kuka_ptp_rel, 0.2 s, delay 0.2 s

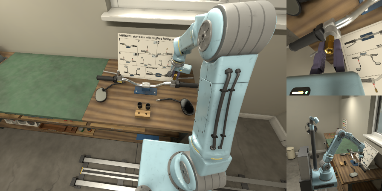R joints -16 25 -10 106 -10 57 3, 529 68 157, 0 0 -100, 26 97 0, 16. Torso joints 490. Base. Camera 12 193 647, 58 7 -81, 12 -99 0

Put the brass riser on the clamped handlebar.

PTP_REL {A1 -3.93, A2 0.83, A3 -5.84, A4 -0.23, A5 3.44, A6 0.76, A7 19.30}
GRIP(0.0)
